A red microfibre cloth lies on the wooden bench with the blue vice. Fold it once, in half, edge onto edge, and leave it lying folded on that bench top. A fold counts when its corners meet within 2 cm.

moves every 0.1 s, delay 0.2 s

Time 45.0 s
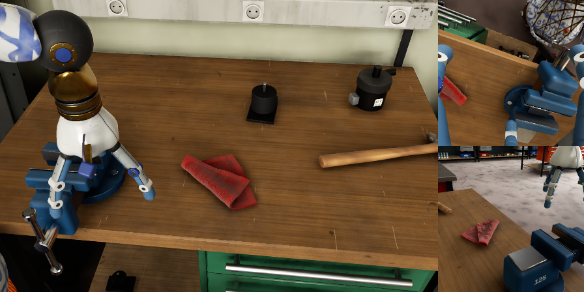C541 R450618368501600500404501527142t500418647i571541647m429541647e375537343

hold
R501499501t500506500i495497500m505497500
R503498502t500512500i490494500m510494500
R506498505500499500500t500511500i490494500m510494500
R510498508500498500500t500509499i491495499m509495499
R515499512500498500500t500506500i491495500m509495500
R519499516500497500500t500505500i490495500m510495500
R523500520500496500500t500506500i490494500m510494500
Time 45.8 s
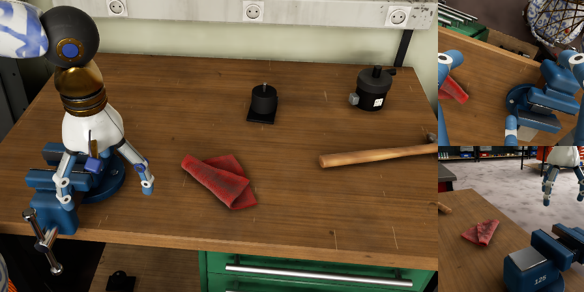C541 R452618370501600499403501526121t500431647i559534647m441534647e377537344

R527501523500496500500t500507500i490494500m510494500
R530503524501496500500t500508500i490494500m510494500
R531504525501495499500t500508500i490494500m510494500
R530505525501495499500t500508500i490494500m510494500
R530506525500496500500t500508500i490494500m510494500
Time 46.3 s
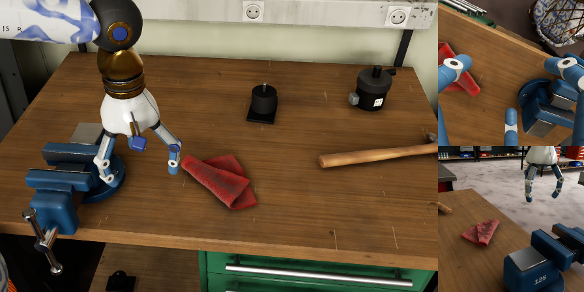C541 R465618380500600499402500520092t500441647i544526647m456526647e392541349

R531508525500496500500t500508500i489494500m511494500
R530509525501495499500t500511500i489494500m511494500
R529511524501495499500t500512500i495497500m505497500
R529512524501495499500t500512500i496498500m504498500
R529515524500496499500t500512500
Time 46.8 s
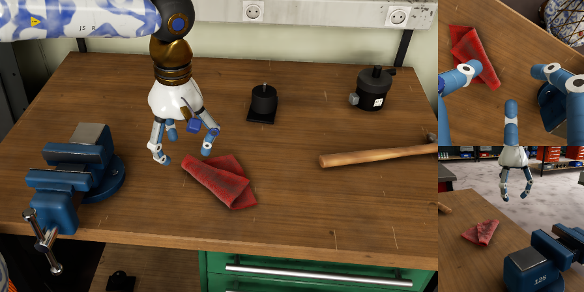C541 R481621394500600499401500511059t500455647i529517647m471517647e409550358

R528517523500496499500t500507498i488493496m512493496
R527520522501495500500t500502500i499499500m501499500
R525523520501495500500t500504499i496498499m504498499
R521526517501496499500t500502501i505503502m495503502
R517528514500496499500
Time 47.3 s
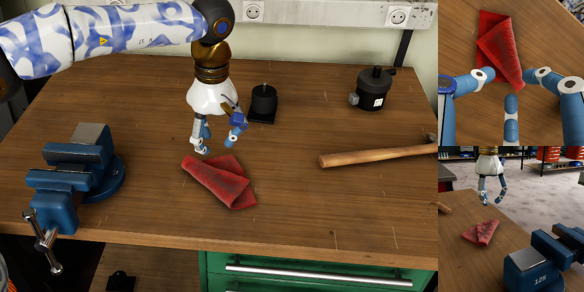C541 R496629406499600500400499503036t500469646i520512645m480512645e425567367

R513526510500496499500
R509525507501497500500
R504520504501498500500i501500500m499500500
R502516502500498499500
R501512501
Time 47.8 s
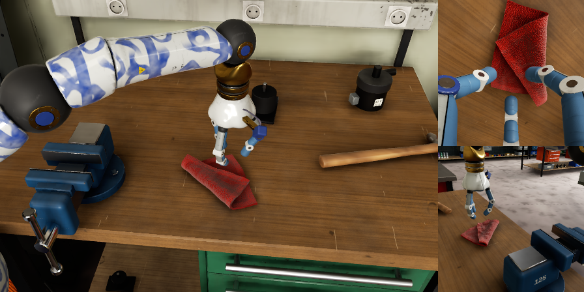C541 R504643413499600500400499496042t500471647i525515647m475515647e434582373

R500508500500499500500
R500504500
hold
hold
hold
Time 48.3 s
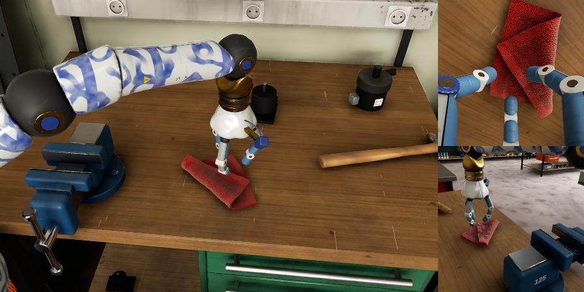C541 R504649413500600500400500493042t500471647i525514647m475514647e434583373

R500500500
R500504499
R500507498
R500509497500500499500
R500509498
R499508499
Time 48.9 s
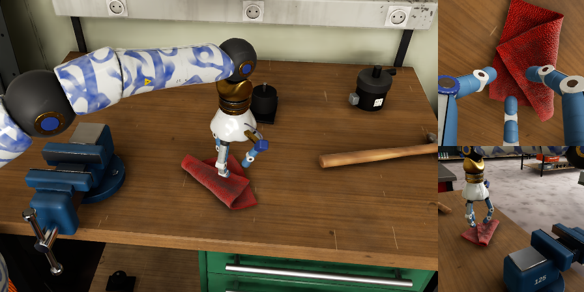C541 R505651413500600500400500493042t500471647i525514647m475514647e434583373

R500507499
R500505499
R500503500
R500502500
hold
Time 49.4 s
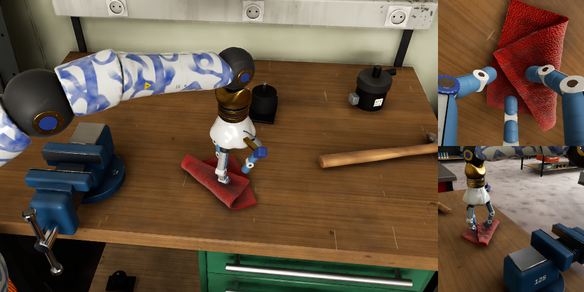C541 R504655412500600500400500493042t500471647i525514647m475514647e434583372

R500501500
R500501500
hold
hold
R499500500
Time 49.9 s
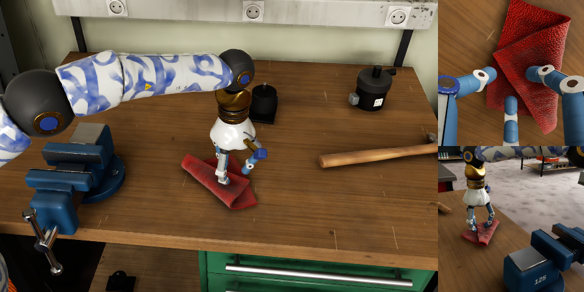C541 R505655412501600500400501493042t500471647i525514647m475514647e434583372

hold
R500501500
R500502500
R500502500
hold
hold
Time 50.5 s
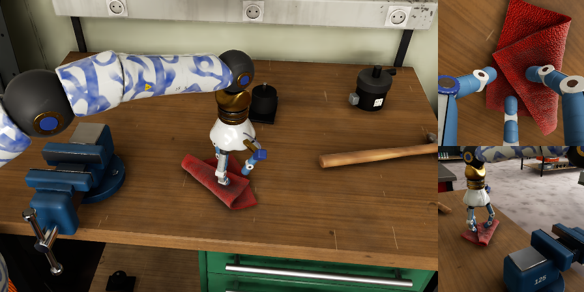C541 R504656412501600500400501493042t500471647i525514647m475514647e434583372

R500500500
hold
R500501500
R500502500
R500502500
R500501500
hold
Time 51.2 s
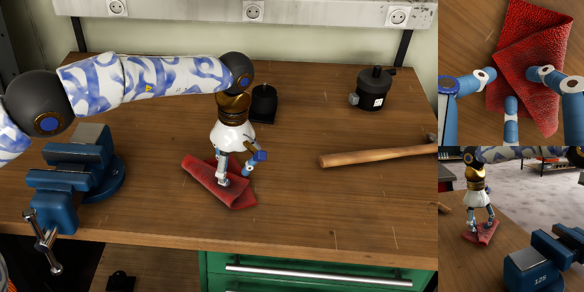C541 R504657412500600500400500493042t500471647i525514647m475514647e434583372

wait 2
R500501500
hold
R500502500
hold
R500501500
hold
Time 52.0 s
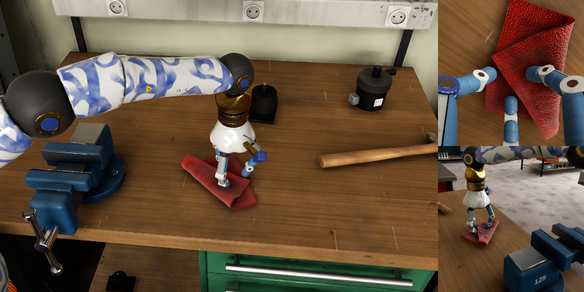C541 R504657412501600500400501493042t500471647i525514647m475514647e435583372

hold
Rt500504500i496498500m504498500
Rt500505500i495497500m505497500
Rt500505500i495497500m505497500
Rt500505500i495497500m505497500
Rt500505500i495497500m505497500
Rt500505500i495497500m506497500
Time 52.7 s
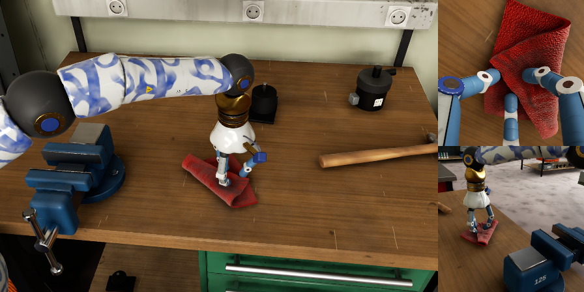C541 R504658412500600500400500493032t500477647i521512647m479512647e435583372

Rt500505500i495497500m506497500
Rt500505500i495497500m506497500
Rt500505500i495497500m506497500
Rt500506499i495497499m506497499
Rt500506500i494497499m506497499
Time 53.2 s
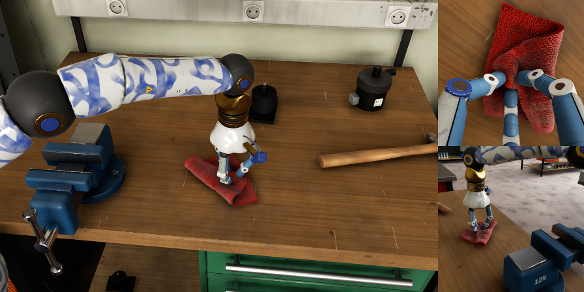C541 R504658412501600500400501493016t500484647i514508647m487507647e435583372

Rt500505500i494497499m506497499
Rt500505500m506497499
Rt500506499i498499499m507497499
Rt500507499m508496498
Rt500506499m503498498
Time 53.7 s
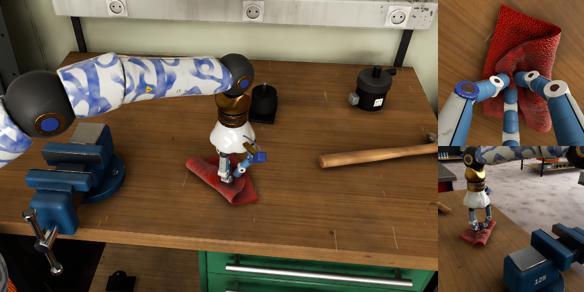C541 R504658412501600500400501493007t500490648i512506648m491505648e435583372

Rt500515492i481489489m519489487
Rt500525483i468482476m532481473
Rt500531476i461477465m539476461
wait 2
R500497500500502500500m538477462
R499492499500505500500
R497485498500510500500
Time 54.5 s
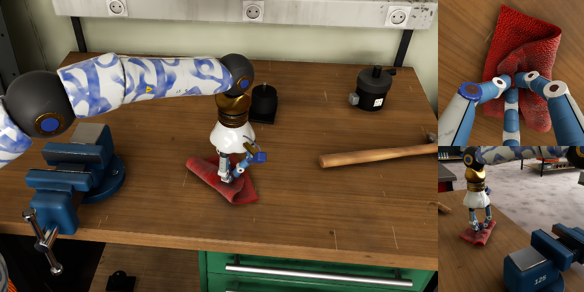C541 R504658412500600500400500493003t500493647i511506647m493505648e435583372

R494480495500514500500
R491477492500516501500
R487479489500517501500
R484483487500517500500i462479466
R481489485500517500500
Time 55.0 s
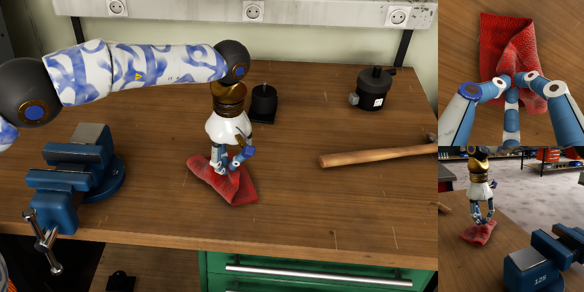C541 R502649410500600500401500515003t500493647i511506647m493505648e432578371

R479495483500518501500
R479502483499518501500
R480508484499517501500
R483512486500516501500
R488514490500514501500
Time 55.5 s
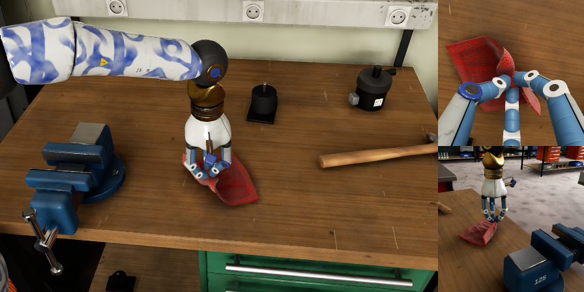C541 R491646402500600500411500546003t500493647i511505647m494506648e422564366

R492514493499512500500
R495511496499508500500
R497507498500505500500
R499504499
hold
